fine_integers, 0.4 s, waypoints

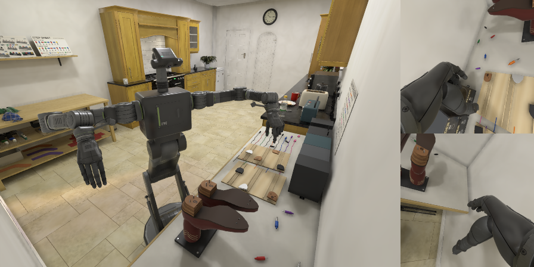R 297 -397 326, 0 0 -100, 100 1 0, 96, tips 15 -12 123, 21 106 124, 4 106 125, -13 107 122, -28 104 102. L 419 442 308, 0 0 -100, -92 38 0, 44, tips 15 -6 124, 15 -87 125, 6 -44 74, -10 -40 66, -21 -39 60. Base. Camera 987 -370 778, -76 47 -44, 53 85 0
29750,-39743,32647,22108,22297,73,9600,1495,-1205,12306,2111,10565,12424,395,10633,12532,-1254,10669,12162,-2814,10436,10223,41931,44152,30806,-17418,26133,29,4433,1477,-608,12445,1497,-8728,12539,627,-4353,7408,-992,-4001,6576,-2146,-3914,5960,0,0,0

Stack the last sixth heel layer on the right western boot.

29760,-39691,32670,22107,22295,62,9600,1492,-1200,12307,2112,10562,12425,393,10631,12533,-1256,10666,12164,-2815,10434,10224,40820,50368,29550,-16048,26976,54,4463,1481,-540,12446,1502,-8765,12540,628,-4387,7383,-995,-4005,6592,-2113,-3919,5946,-10,21,3
